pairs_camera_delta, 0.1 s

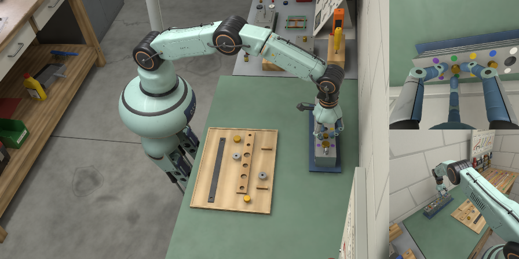R 465 13 1503, 15 67 72, 74 -56 37, 28, tips 0 -22 147, 19 11 147, -18 11 146. Base. Camera 1270, -16 -67 -72

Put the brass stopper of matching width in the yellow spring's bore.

position x=-30 y=+9 z=-18 rotation rx=-0.2 ry=-0.7 rz=-0.7 grip=+1 thumb thumb_x=+0 thumb_y=+0 thumb_z=+0 index index_x=+0 index_y=+0 index_z=+0 middle middle_x=-1 middle_y=+0 middle_z=+0 | base forward=+0 left=+0 turn_left=+0.0
